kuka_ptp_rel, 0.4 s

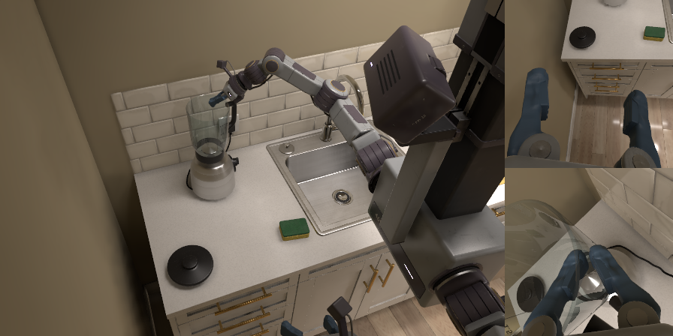R joints 151 83 53 59 63 -7 91, 425 -633 1268, 78 -15 -61, -34 -92 -19, 3. L joints 146 65 66 99 48 -54 64, 392 206 1381, 25 -81 -54, -94 -6 -34, 72. Torso joints 629. Base. Camera 557 464 2053, -17 -69 -71, -97 23 1

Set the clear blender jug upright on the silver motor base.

R: PTP_REL {A1 -0.87, A2 0.01, A3 -0.42, A4 -0.71, A5 -1.23, A6 -0.48, A7 0.48}
R: GRIP(0.0)
L: PTP_REL {A1 -0.05, A2 -0.01, A3 0.03, A4 0.03, A5 -0.07, A6 0.04, A7 0.05}
